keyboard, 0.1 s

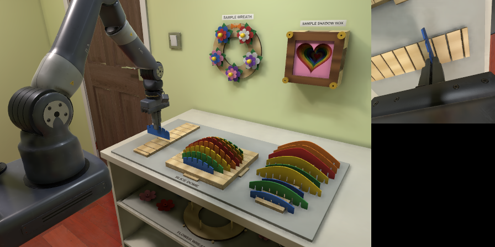R -134 420 1001, 0 100 0, -64 0 -77, 2. Base. Camera 518, -2 38 92, 100 5 0

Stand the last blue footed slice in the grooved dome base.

> d19 r9 s6 x2
